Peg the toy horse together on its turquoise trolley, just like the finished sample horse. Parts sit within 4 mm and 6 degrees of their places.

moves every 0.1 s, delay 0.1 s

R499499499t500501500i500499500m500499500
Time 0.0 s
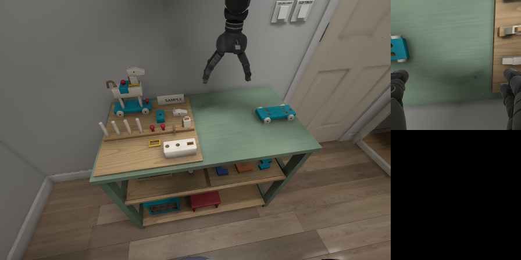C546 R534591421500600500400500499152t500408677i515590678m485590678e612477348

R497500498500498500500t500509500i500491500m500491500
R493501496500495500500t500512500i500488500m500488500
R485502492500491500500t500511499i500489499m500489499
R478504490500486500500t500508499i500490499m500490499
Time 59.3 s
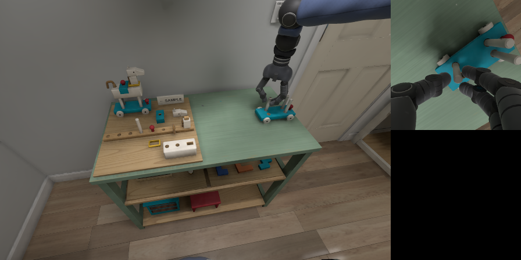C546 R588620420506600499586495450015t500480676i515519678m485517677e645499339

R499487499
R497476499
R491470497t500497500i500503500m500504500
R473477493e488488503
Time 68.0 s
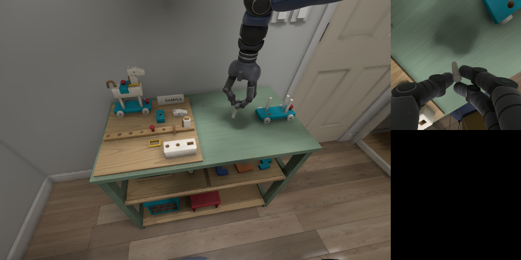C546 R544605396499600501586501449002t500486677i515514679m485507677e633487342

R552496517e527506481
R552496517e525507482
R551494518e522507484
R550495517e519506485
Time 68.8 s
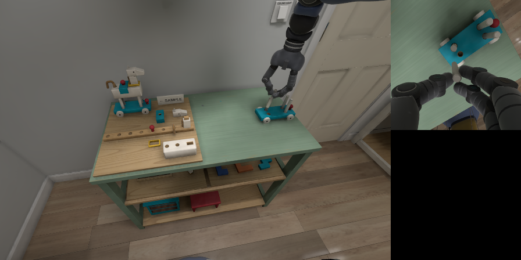C546 R587603411499600501586501449002t500486677i515514679m485507677e652491327

R506497502
hold
hold
hold
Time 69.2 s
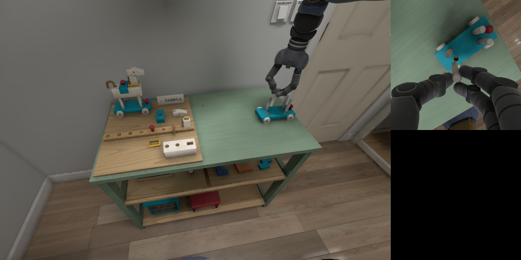C546 R590603412500600501586501449002t500486677i515514679m485507677e653492326

hold
hold
R498498499
hold
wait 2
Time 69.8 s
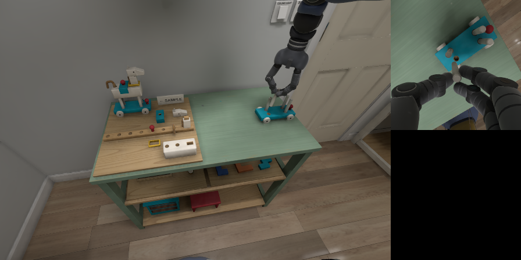C546 R590602412500600501586501449002t500486677i515514679m485507677e653492326

R499502499500500499500
R499507499500500498500
R499515499500500496500
R499521499500500495500
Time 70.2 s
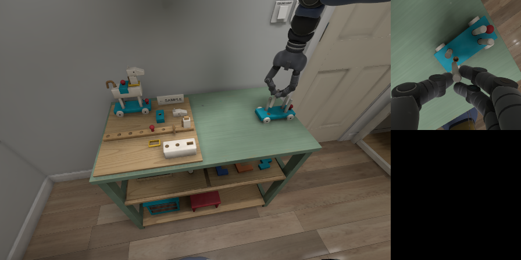C546 R590605413502600501586499449002t500486677i515514679m485507677e652492328

R499522499500500496500
R499519499e496506508
R499513499501500499500e498505505
R498508499
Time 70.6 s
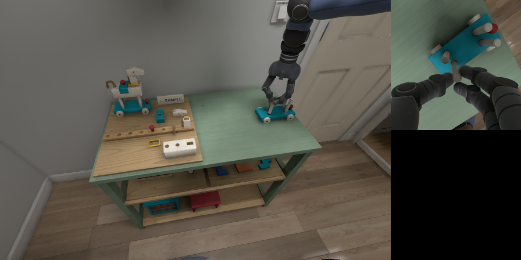C546 R590614412507600501586495449002t500486677i515514679m485507677e649494332

R499507498
R499508499
R499508499
R499507499
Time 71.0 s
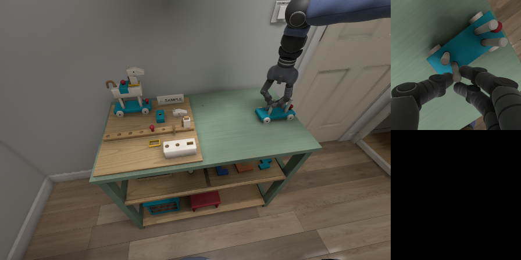C546 R590618412507600501586495449002t500486677i515514679m485507677e649496333

R499504499
hold
hold
Rt500503499i500494498
Rt500501500i500498499
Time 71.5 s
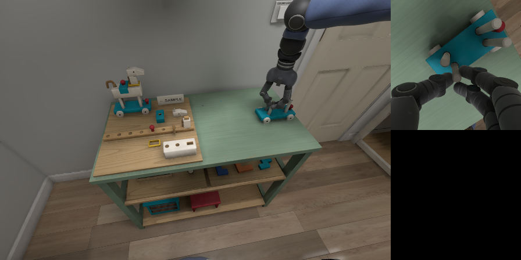C546 R590620413507600501586495449002t500486677i515514679m485507677e650497334

Rt500499500i500501500m500501500
Rt500498500i500502500m500503500
Rt500496500i500503500m500504500
Rt500496500i500504500m500505500
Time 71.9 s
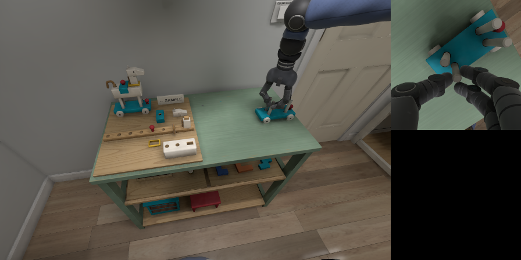C546 R590620413507600501586495449005t500484677i515515679m485508677e650497333

Rt500496500i500503500m500507501
Rt500499500i500502499m500507501
Ri500500499m500505501
hold
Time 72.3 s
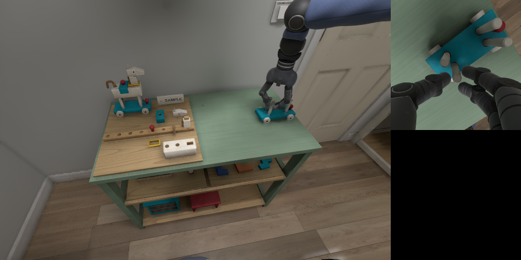C546 R590620412507600501586495449014t500480677i515519679m485515677e650497333

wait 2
R498498494500501500500
R496498487500502500500
R492499477500505500500
R486499468500507500500t500496500i500503500m500505501
